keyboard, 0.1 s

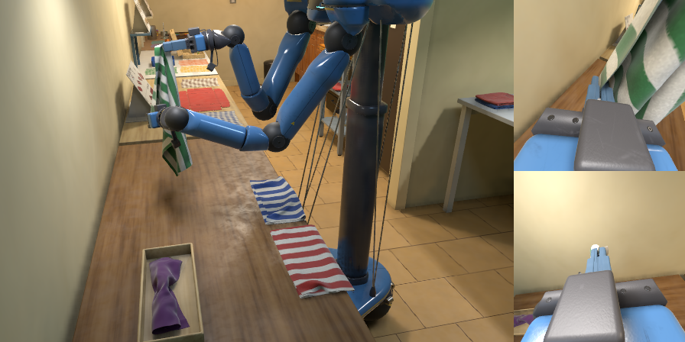R -300 218 1450, -97 10 -20, -20 0 98, 2. L -370 455 1429, -54 24 81, 83 0 55, 6. Base. Camera 1540, -1 42 91, 100 2 0

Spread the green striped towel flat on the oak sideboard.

R> x1 L> x6
